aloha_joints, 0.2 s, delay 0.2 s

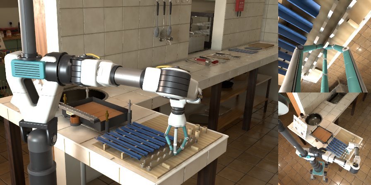R joints 79 114 -103 109 -94 67 -65, 222 -568 20, 0 0 -100, -49 -87 0, 1, tips 0 -12 198, 2 4 197, -3 4 197. Torso joints 469. Base. Camera -1115 -669 743, 93 20 -31, 21 -98 2
[1.387, 1.994, -1.797, 1.903, -1.638, 1.166, -1.142, 0.01, 0.000, -0.012, 0.198, 0.002, 0.004, 0.197, -0.003, 0.004, 0.197, 0.469, 0.000, 0.000, 0.000]

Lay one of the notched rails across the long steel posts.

[1.385, 2.009, -1.763, 1.918, -1.631, 1.198, -1.141, 0.05, 0.000, 0.006, 0.191, -0.012, -0.008, 0.189, 0.008, -0.009, 0.191, 0.469, 0.000, 0.000, 0.000]
